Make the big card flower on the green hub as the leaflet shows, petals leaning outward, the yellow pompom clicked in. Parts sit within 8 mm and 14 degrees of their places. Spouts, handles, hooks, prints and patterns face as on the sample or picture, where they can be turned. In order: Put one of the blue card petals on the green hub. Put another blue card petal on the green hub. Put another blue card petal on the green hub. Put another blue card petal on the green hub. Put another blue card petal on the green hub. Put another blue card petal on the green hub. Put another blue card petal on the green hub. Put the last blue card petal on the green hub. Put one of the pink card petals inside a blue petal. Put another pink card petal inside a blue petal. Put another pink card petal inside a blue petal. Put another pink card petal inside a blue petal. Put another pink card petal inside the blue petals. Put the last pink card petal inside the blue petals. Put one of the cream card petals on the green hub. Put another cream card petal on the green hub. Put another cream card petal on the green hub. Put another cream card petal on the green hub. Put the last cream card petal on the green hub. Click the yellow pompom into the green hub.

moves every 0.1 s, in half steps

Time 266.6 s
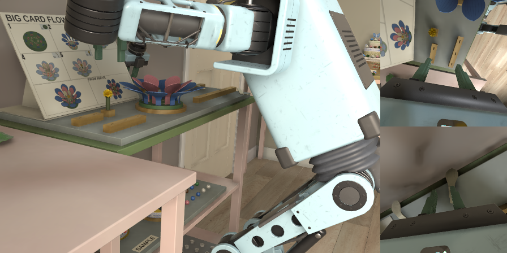C514 R439559661474593527570499571032e530504651 L449525512501600499589499454060e456496439

hold
hold
R502500502496504496497
R506500505491506493497
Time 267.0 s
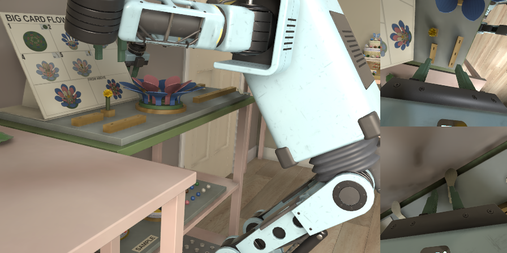C514 R439559662476594525571499570029e530504651 L449525512501600499589499454060e456496439

R508500505487508491497
R509500507487510487500
R509498507487510487500
R507498507487510489500
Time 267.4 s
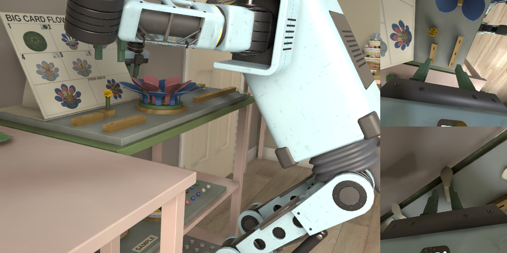C514 R441559663485597518575500566027e526504648 L449525512501600499589499454060e456496439

R507498507489508489500
R508498505491506491500
R506498503493506493500
R504500502494504495500
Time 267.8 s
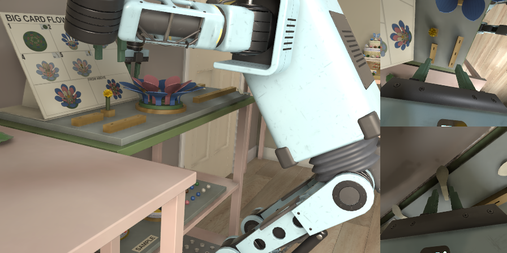C514 R443558664492599511579499561027e523503643 L449525512501600499589499454060e456496439

R502500500496502498500
hold
hold
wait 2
R500510502
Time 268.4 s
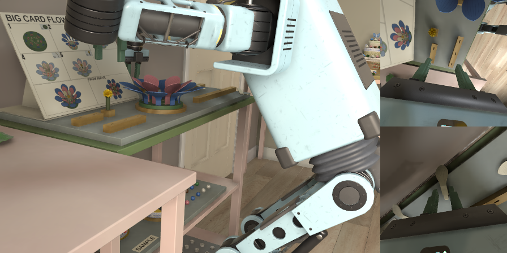C514 R443558664493599509579500561027e522503642 L449525512501600499589499454060e456496439

R500518504500502500500
R500520502
R500518502
R500514502
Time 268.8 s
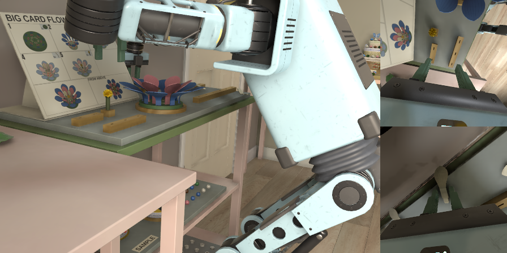C514 R443562665493599509580500560027e522505642 L449525512501600499589499454060e456496439

R498508500
R498504500
hold
hold
R500502500500500500497
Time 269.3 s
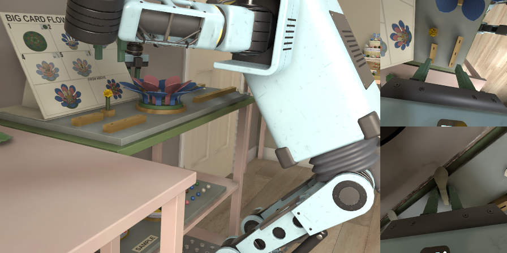C514 R442563665493599510580500560027e521506641 L449525511501600499589499454060e456496439

hold
hold
R500502500500500500497
hold
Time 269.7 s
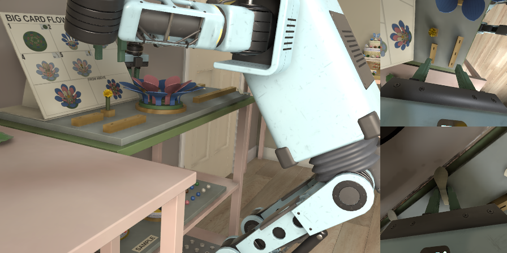C514 R443563665493599510580500560021e521506641 L449525512501600499589499454060e456496439

R500502500500500500497
hold
R500502500500500500497
hold
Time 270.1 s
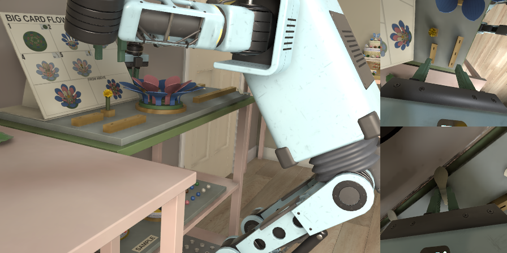C514 R443563665493599510580500560016e521506641 L449525512501600499589499454060e456496439

R500502500500500500497
R500500500
R502498496
R509492495
R513488493
